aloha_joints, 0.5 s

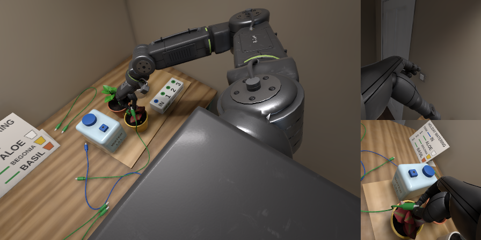R joints 59 69 -80 113 79 -45 2, 446 -228 197, -16 4 -99, 74 67 -9, 0, tips 13 33 103, 14 47 105, 5 37 57, -8 34 51, -18 33 46. L joints 29 124 5 139 65 -67 140, 430 339 636, 82 -17 -55, -36 -90 -25, 81, tips 13 10 103, 18 -89 104, 3 -89 105, -11 -90 102, -24 -88 86. Torso joints 917. Base. Head -54 60. Camera 92 -54 710, 29 -40 -87, -81 -59 0
[0.508, 2.166, 0.079, 2.428, 1.133, -1.163, 2.439, 1.00, 0.013, 0.010, 0.103, 0.018, -0.089, 0.104, 0.003, -0.089, 0.105, -0.011, -0.090, 0.102, -0.024, -0.088, 0.086, 1.037, 1.211, -1.396, 1.974, 1.384, -0.785, 0.038, 0.00, 0.013, 0.033, 0.103, 0.014, 0.047, 0.105, 0.005, 0.037, 0.057, -0.008, 0.034, 0.051, -0.018, 0.033, 0.046, 0.917, 0.000, 0.000, 0.000, -0.939, 1.050]

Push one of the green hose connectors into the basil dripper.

[0.506, 2.167, 0.080, 2.427, 1.132, -1.163, 2.440, 1.00, 0.013, 0.010, 0.103, 0.018, -0.089, 0.104, 0.003, -0.089, 0.105, -0.011, -0.090, 0.102, -0.024, -0.088, 0.086, 1.056, 1.226, -1.380, 2.016, 1.386, -0.818, 0.069, 0.00, 0.014, 0.036, 0.103, 0.014, 0.045, 0.104, 0.005, 0.037, 0.057, -0.008, 0.035, 0.049, -0.017, 0.034, 0.045, 0.917, 0.000, 0.000, 0.000, -0.938, 1.050]
